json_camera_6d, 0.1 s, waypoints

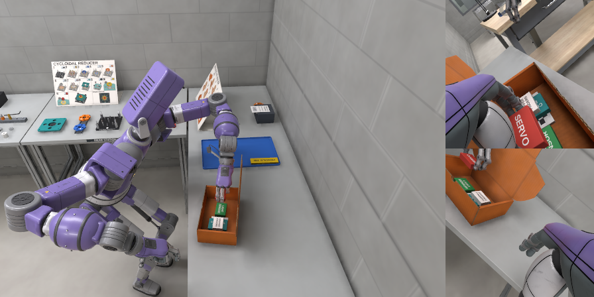R -216 380 1030, 0 78 62, 97 -16 20, 96, tips 15 -12 123, 24 106 124, 6 106 126, -10 40 66. L -6 197 1316, -1 78 62, 10 -62 78, 55, tips 15 -11 124, 24 -81 126, 6 -81 125, -10 -43 56. Base. Camera 1093, 0 -78 -62
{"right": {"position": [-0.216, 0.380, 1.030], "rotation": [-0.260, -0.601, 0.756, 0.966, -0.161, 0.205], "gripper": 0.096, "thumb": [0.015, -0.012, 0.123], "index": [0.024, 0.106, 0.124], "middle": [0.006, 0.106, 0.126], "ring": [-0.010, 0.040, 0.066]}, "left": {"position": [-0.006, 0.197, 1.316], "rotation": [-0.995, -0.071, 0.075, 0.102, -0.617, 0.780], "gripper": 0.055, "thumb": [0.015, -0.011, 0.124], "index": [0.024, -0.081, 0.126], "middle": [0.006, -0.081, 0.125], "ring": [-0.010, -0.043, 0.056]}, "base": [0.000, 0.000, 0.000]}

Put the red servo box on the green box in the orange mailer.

{"right": {"position": [-0.216, 0.380, 1.030], "rotation": [-0.260, -0.601, 0.756, 0.966, -0.161, 0.204], "gripper": 0.096, "thumb": [0.015, -0.012, 0.123], "index": [0.024, 0.105, 0.124], "middle": [0.006, 0.106, 0.125], "ring": [-0.010, 0.040, 0.067]}, "left": {"position": [-0.006, 0.219, 1.334], "rotation": [-0.995, -0.071, 0.074, 0.102, -0.617, 0.780], "gripper": 0.041, "thumb": [0.016, -0.029, 0.122], "index": [0.023, -0.072, 0.124], "middle": [0.006, -0.071, 0.123], "ring": [-0.010, -0.042, 0.056]}, "base": [0.000, 0.000, 0.000]}
